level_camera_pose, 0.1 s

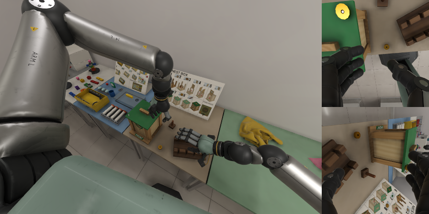R 126 539 240, -69 57 44, -49 -82 29, 109, tips 0 -64 145, 23 63 147, 0 63 147, -23 63 147. L -5 473 350, -4 100 4, 75 5 -65, 40, tips 0 30 145, 23 -27 146, 0 -28 147, -23 -28 147. Base. Head 20 48. Camera 728, 0 75 66, 100 0 0
R532635310431557544451418529109t500500500i500500500m500500500r500500500 L499618338496600504575505435040t500500500i500500500m500500500r500500500 B500500500 E500500

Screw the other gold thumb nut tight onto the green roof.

R540634305431557544451418530110r500500501 L499621326496600504571506429040
